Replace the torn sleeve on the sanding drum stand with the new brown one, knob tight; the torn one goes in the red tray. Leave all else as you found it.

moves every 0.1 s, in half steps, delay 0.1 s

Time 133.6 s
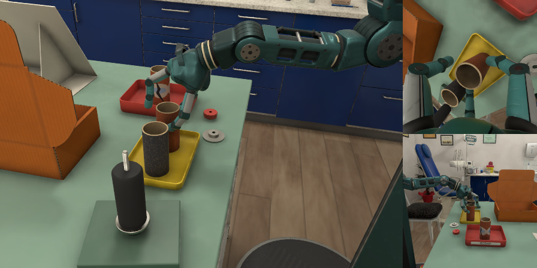C535 R484597411455589500588544484072t500456652i538522652m461522652e592549410

R500516500t500503496i497499496m503498496
R500508500500502500500t500507491i493496489m508496489
R500502500500504500500t500511487i490494485m510494485
R500500500500502500500t500511488i491495489m509495489
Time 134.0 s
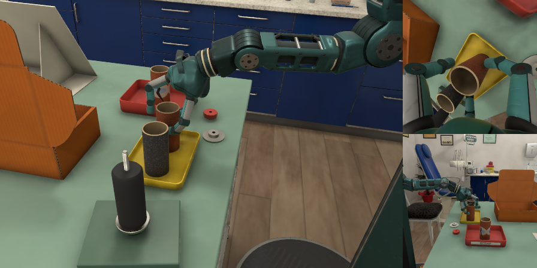C535 R484600411455589501588544483059t500461646i532519645m468519645e591549410

R500500500500498500500t500507497i500500502m500500502
Rt500501504i496498504m504498504
Rt500504504i490495501m510494501
Rt500505500i487493496m513493496
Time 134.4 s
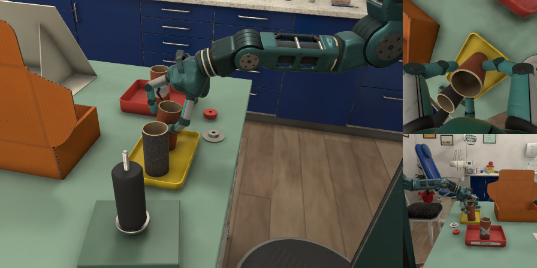C535 R484600411455589500588545483052t500467643i530517643m470517643e591549410

Ri489494496
R500500500i489494496
R500488500i489494496
R500472500i489495496
